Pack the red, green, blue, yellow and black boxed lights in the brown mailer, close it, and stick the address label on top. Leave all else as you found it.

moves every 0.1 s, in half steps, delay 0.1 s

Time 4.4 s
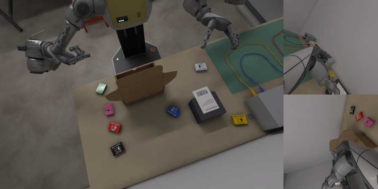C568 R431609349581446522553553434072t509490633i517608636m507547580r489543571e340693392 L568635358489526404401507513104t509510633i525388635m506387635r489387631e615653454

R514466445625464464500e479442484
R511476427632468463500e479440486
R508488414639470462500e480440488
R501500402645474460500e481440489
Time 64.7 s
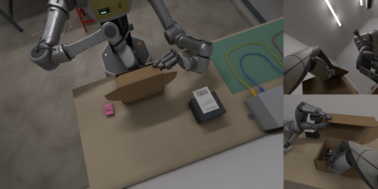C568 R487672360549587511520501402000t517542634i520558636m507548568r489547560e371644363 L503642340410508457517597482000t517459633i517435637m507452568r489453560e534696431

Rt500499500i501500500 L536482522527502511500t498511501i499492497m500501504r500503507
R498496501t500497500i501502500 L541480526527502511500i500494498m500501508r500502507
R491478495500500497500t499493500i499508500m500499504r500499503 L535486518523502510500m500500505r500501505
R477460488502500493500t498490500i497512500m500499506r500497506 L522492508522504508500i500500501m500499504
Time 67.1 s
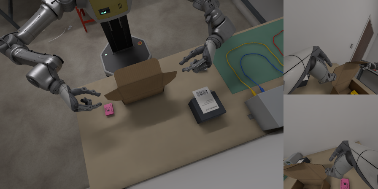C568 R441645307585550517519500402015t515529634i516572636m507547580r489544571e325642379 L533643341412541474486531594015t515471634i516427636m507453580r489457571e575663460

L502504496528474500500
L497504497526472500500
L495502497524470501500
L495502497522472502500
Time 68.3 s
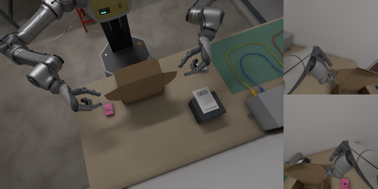C568 R441645307585550516519500402015t515529634i516572636m507547580r489544571e325642378 L533645338423550461455500589015t515471634i516427636m507453580r489457571e579645465

R532498520500504500500t501505500i501493500 L460498486t501495500i500506500
R531498516t501506500i501494500 L463498489t501495500i501507500
R528498513t501506500i500494500 L468498492t501496500i501506500e492498481
R523498510t501505500i500494500 L476498496t501496500i501507500e493496482
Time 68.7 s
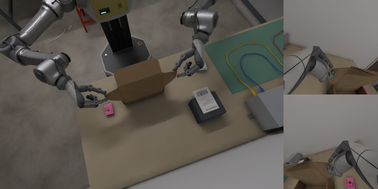C568 R447645310585550514516500401006t516534635i517565636m507547580r489544571e328644377 L526645335423550461456500590006t516466634i517434636m507453580r489457571e577647460

R516498507t501505500i501494500 L483498498t501496500i501507500e494500487
R511498504t501505500i501493500 L489496499t501496500i501507499e494504487
R507500505t501505500 L492498499t500496500i500505499e495506491
R503500507500502500500t501505500 L491500502500498500500t501496500e497506493
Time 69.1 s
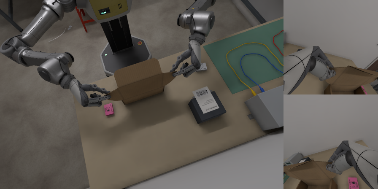C568 R451645311585550514516500401000t517541635i518558636m507547580r489544571e330645375 L522645334423550461455500590000t517460634i518443636m507453580r489457571e577646459

R501500517500516500500t501506498i501493498m500500499e503506495 L489500514500486500500t500497499i500504499e500518503
R500504531500530497500t501513495i502487495m500500497r500500497e497532503 L483502527500472503500t501491497i502511496m500500497r500500497e501534507
R500504541500536497500t502518492i503481492m500500496e501544502 L478504533500464503500t501486494i503518492e499540506
R501506543500534497500t501518493r500500497 L474506534497464503500t501485494i503518492m500500496r500500497
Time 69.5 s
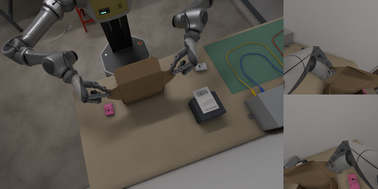C568 R451646314587550502503500400000t517542634i518556636m507547578r489544570e329647376 L520646337428550452444500583000t517459634i518444636m507453579r489457570e577649460

R505506542500532497500t501516494m500500497r500500497 L470506529497466503500t501484494i503518493m500500497r500500497
R511504542499532496500t501514495m500500497r500500497 L466506528497468503500t501485495m500500497r500500497
R517504543497532497500t501513495m500500497r500500497 L462504526498470501500t500489496m500500497r500500497
R521504542497530497500t501513495m500500497r500501497 L459504523498470501500t501489496m500500497r500500497
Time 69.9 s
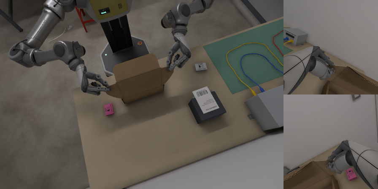C568 R450647320586548484482500402000t518546633i524558637m507547575r489544566e331655376 L518647342440548436427500569000t518454632i525442637m507453575r489457567e576657459

R526504538499528498500t501512495m500500497r500501497 L459504515497472503500t500489496m500500497r500499497
R528504534500528497500t501512495m500500497r500501497 L456504510497472503500t500489496m500500497r500499497e468514444
R530502527499528498500t501515494i497480491m500500497r500501497 L458504505498472501500t500489495m500500497e464508439
R530500525499528498500t502517494i497481492m500501497 L458504503500472500500t500489496m500500497r500499498
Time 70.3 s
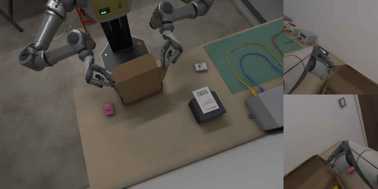C568 R453647326580546463458500409000t517542634i524559637m507547570r489545562e341659372 L512647345456546423413500549000t518454632i525441637m507453571r489456562e571661452

R534500524499526498500t502517494i497480492r500501499e581502476 L459502497498472501500t501488495m500499498
R536500522499526498500t502517494r500501499 L459502494497474500500t501486495m500499498r500499499
R535502518499526498500t502517493i503478491 L462500492497474500500t501485494r499498499
R534502514499522498500t501516494i504475491 L464500490500476500500t501485494i496521491
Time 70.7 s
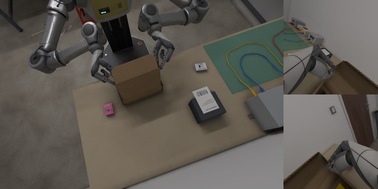C568 R458647329571544445439499420000t517543634i517563637m507548568r489546560e356660367 L506647345473544414405500530000t517457634i525440637m507452568r489454561e563662439

R525504508502512499500t501516494i505474490 L471500490500486500500t502485494
Rt502516494 Lt501486495
R512500506t501515494 Lt502485494
Rt501515495 Lt502485495
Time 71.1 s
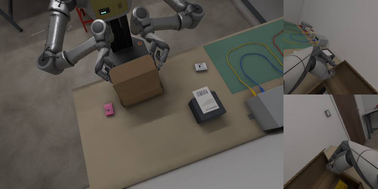C568 R460647329565544438431500428000t517543634i516567638m507548568r489546560e367660365 L504647344483544412402499519000t517458634i531441637m507452568r488453560e555663431

Rt501515495
R509500505500494500500t501515495
Rt501515494
R504502505501488502500t501515494 L493502498500512497500
R498502501501482502500t501515494 L500502497502520496500t503484494i490521491
